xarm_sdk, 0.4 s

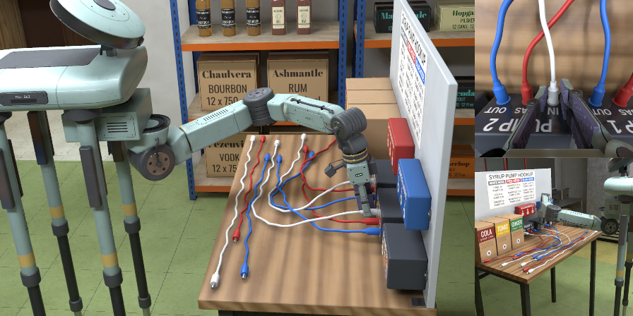R 816 -128 68, 21 -2 -98, 7 100 0, 23. Base. Camera 581 -1542 889, -6 90 -42, 100 5 -5
arm.set_servo_cartesian([816.1, -127.9, 68.3, -179.8, 12.2, 176.0])
arm.set_gripper_position(165)
base.move(0.0, 0.0, 0.0)

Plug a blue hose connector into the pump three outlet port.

arm.set_servo_cartesian([815.3, -128.4, 76.2, -179.8, 12.1, 176.0])
arm.set_gripper_position(211)
base.move(0.3, 0.0, 0.0)
